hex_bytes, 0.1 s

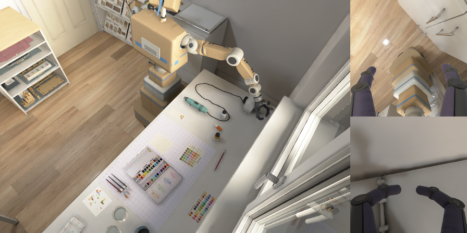R 674 1351 881, 43 71 -56, -79 0 -61, 26, tips 0 -21 130, 0 21 131. L -163 1230 1852, 0 100 0, 99 0 15, 126, tips 0 75 146, 0 -74 147. Base. Camera 1406, 2 84 55, 100 -2 0

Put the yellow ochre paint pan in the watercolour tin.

802809801800800800CC28008008008008008007FA7F87FD8008008000008008008008008008008E17E3833
